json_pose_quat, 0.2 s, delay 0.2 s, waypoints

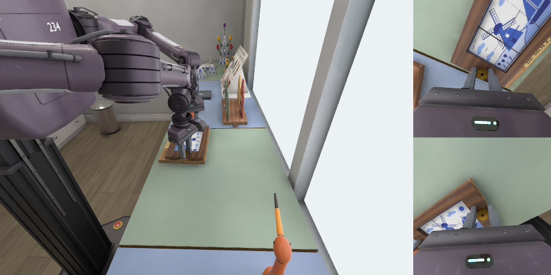R 369 148 44, 0 0 -100, -50 -86 0, 26. L 371 363 44, 0 0 -100, -93 -38 0, 26. Base. Camera 494 -423 482, -6 84 -54, 100 5 -4
{"right": {"position": [0.369, 0.148, 0.044], "rotation": [0.001, 0.966, -0.260, -0.002], "gripper": 0.026}, "left": {"position": [0.371, 0.363, 0.044], "rotation": [0.001, -0.829, 0.559, 0.000], "gripper": 0.026}, "base": [0.000, 0.000, 0.000]}

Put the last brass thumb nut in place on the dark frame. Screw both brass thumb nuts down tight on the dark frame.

{"right": {"position": [0.369, 0.150, 0.044], "rotation": [0.002, 0.825, -0.565, 0.001], "gripper": 0.018}, "left": {"position": [0.369, 0.362, 0.044], "rotation": [0.000, -0.761, 0.649, 0.000], "gripper": 0.016}}
